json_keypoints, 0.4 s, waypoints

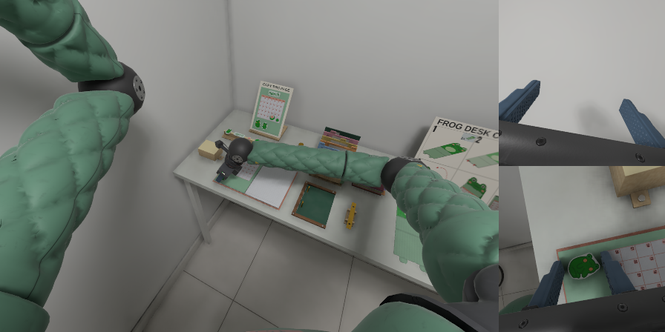R 763 -37 24, 29 35 -89, 77 -64 0, 51. L 472 376 999, 58 74 32, 73 -30 -62, 110. Base. Head -12 47. Camera 142 -19 748, 66 -14 -74, -21 -98 0
{"right": {"points": [728.4, -78.7, 130.5, 735.6, -13.8, 23.7, 790.3, -59.6, 23.4]}, "left": {"points": [401.6, 286.6, 960.4, 519.0, 356.3, 958.7, 424.7, 395.7, 1039.1]}, "base": [0.0, 0.0, 0.000], "head": [-0.212, 0.822]}

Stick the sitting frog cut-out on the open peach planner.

{"right": {"points": [734.2, -82.3, 140.8, 741.4, -17.4, 34.0, 796.2, -63.3, 33.7]}, "left": {"points": [401.7, 286.4, 960.4, 519.0, 356.1, 958.8, 424.7, 395.5, 1039.1]}}
